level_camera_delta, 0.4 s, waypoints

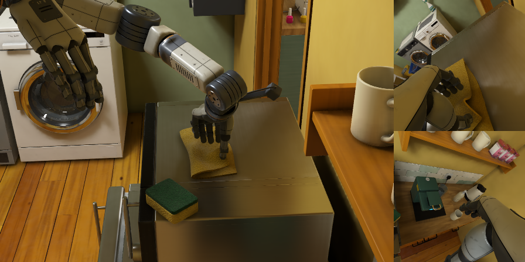R -199 373 751, 0 100 0, 74 0 -67, 96, tips 15 -12 123, 21 106 124, 4 106 125, -13 107 122, -28 104 102. L 37 659 1018, 0 100 2, 22 2 -98, 48, tips 15 -15 124, 21 -78 126, 4 -79 126, -13 -79 122, -28 -81 109. Camera 700, -1 52 85, 100 2 0

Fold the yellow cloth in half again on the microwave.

R500500500 L502519500501500499501t500500500m500500500r500500500l500501500
